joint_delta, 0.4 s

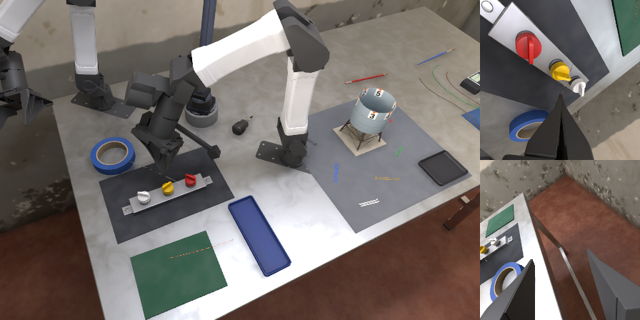R joints -54 -12 142 53 31 103, 311 -360 927, 68 52 -51, 47 -85 -24, 75. L joints 62 4 114 38 102 -40, 277 18 882, 37 -27 -89, 91 -11 41, 0. Camera 687 308 1558, -59 -15 -79, -32 95 6

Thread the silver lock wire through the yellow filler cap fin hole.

L564500551402525435500
